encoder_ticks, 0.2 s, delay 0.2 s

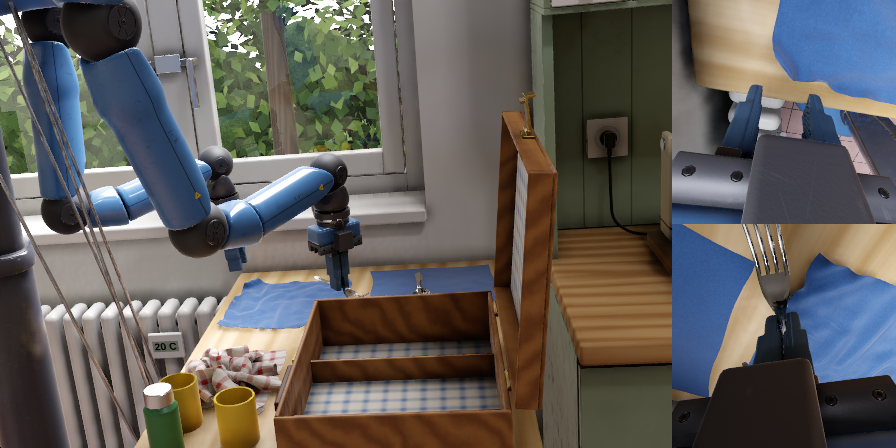R joints -21 13 87 0 -100 107, 488 -59 64, 0 0 -100, -100 -7 0, 6. L joints 1 -12 115 3 -99 -33, 373 211 63, 7 -5 -100, -54 -84 0, 40. Torso joints 770. Base. Camera -185 -1514 659, 41 87 -28, 89 -45 -10
1808,2193,3041,2047,912,3265,6,2062,1908,3357,2080,925,1667,40,770,0,0,2048

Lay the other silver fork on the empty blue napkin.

1720,2179,3053,2049,911,3546,0,2073,1900,3364,2087,935,1658,40,770,0,0,2048
